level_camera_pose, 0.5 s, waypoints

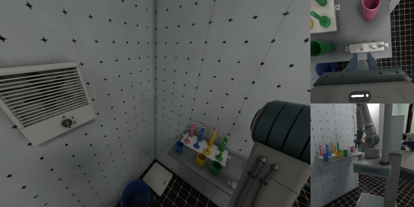R 491 630 249, 21 94 27, 78 0 -62, 30. Base. Camera 734, 0 48 87, 100 0 0
R623658312521594527578500438030 B500500500

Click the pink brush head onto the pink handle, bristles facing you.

R627673317521594527578500438030
